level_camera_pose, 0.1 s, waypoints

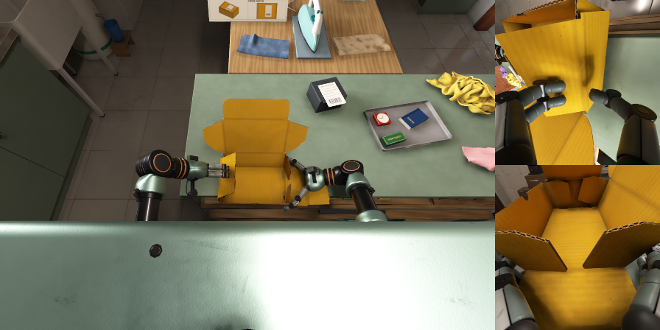R 126 758 267, -93 38 1, 1 0 100, 126, tips 0 -94 132, 12 95 133, -12 94 134. L -91 686 275, 62 76 21, -79 60 17, 31, tips 0 24 130, 12 -24 130, -12 -23 131. Base. Head 0 66. Camera 1628, 0 91 41, 100 0 0
R532689317407538501501500600126t500500500i500500500m500500500 L477672319562576521421560517031t500500500i500500500m500500500 B500500500 E500500

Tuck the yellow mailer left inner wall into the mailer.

R532690317407537501501498600126t500509505i500493504m500493504 L477672319562576522421559517030t500499500i500499501 E501500
